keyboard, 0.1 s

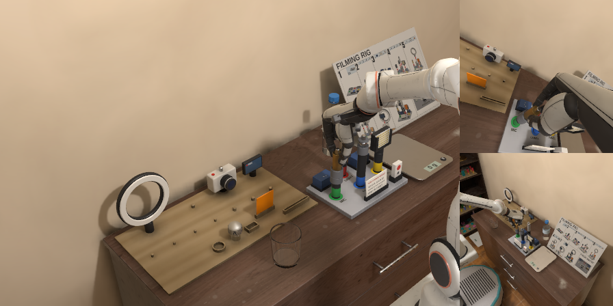R 238 899 1309, 0 100 0, -41 0 91, 8, tips 22 46 176, 22 87 178, 10 64 89, -15 60 80, -31 60 72. Base. Camera 1862, -4 55 83, 100 7 0

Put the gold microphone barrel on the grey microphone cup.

> d1 f2 s1 x8
